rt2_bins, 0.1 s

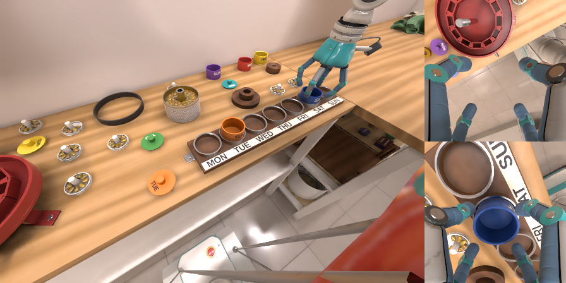R 341 -497 60, 0 1 -100, -26 96 1, 66, tips 0 -39 123, 39 0 123, 0 40 123, -39 0 123. L 314 277 266, 0 -1 -100, 25 -97 0, 76, tips 0 45 123, 45 0 123, 0 -45 123, -45 0 123. Base. Head -30 52. Camera 141 -37 314, 54 -31 -79, -50 -87 0

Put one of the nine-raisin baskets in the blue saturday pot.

0 129 128 131 128 128 128 120 128 128 128 128 128 128 128 128 128 128 128 128 128 128 128 128 128 128 101 128 128 128 128 128 128 128 128 128 128 128 128 128 128 128 128 128
